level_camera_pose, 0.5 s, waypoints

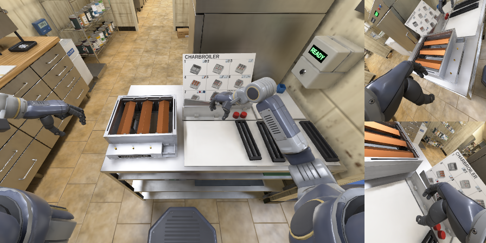R 171 487 431, 0 100 1, -54 0 84, 56, tips 15 11 125, 24 83 126, 6 82 125, -10 40 66, -22 40 59. L -402 409 294, 1 100 -1, -65 0 -76, 56, tips 15 -11 125, 24 -82 125, 6 -82 125, -10 -40 66, -21 -39 60. Base. Head 0 52. Camera 647, 0 79 61, 100 0 0
R543622358500600501446500584056t500500500i500500500m500500500r500500500l500500500 L399602323501600499435500424056t500500500i500500500m500500500r500500500l500500500 B500500500 E500500

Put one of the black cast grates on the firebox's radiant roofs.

R580622354501600499500501600056i500499500l501500501 L400602323501600499435500424056i500501500 E498497
